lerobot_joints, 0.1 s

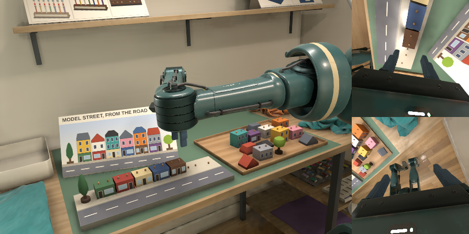R joints 137 66 -108 118 122 -98 60, 346 -262 1098, 1 12 -99, -12 -99 -12, 110. L joints 102 101 -101 113 88 -91 -61, 312 493 911, 1 0 -100, 96 28 1, 55. Torso joints 350. Base. Camera -556 619 1290, 94 -13 -32, -16 -98 -7
{"right_j1.pos": 136.7, "right_j2.pos": 65.9, "right_j3.pos": -108.1, "right_j4.pos": 117.6, "right_j5.pos": 122.1, "right_j6.pos": -97.8, "right_j7.pos": 59.5, "right_grip.pos": 100, "left_j1.pos": 102.3, "left_j2.pos": 100.7, "left_j3.pos": -101.5, "left_j4.pos": 112.9, "left_j5.pos": 87.8, "left_j6.pos": -91.1, "left_j7.pos": -61.3, "left_grip.pos": 50, "t1.pos": 349.6, "forward.pos": 0.0, "left.pos": 0.0, "turn_left.pos": 0.0}

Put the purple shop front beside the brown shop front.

{"right_j1.pos": 136.8, "right_j2.pos": 65.9, "right_j3.pos": -108.1, "right_j4.pos": 117.5, "right_j5.pos": 122.1, "right_j6.pos": -97.8, "right_j7.pos": 59.5, "right_grip.pos": 100, "left_j1.pos": 101.9, "left_j2.pos": 93.8, "left_j3.pos": -99.8, "left_j4.pos": 115.1, "left_j5.pos": 90.0, "left_j6.pos": -92.1, "left_j7.pos": -52.1, "left_grip.pos": 50, "t1.pos": 349.5, "forward.pos": 0.0, "left.pos": 0.0, "turn_left.pos": 0.0}
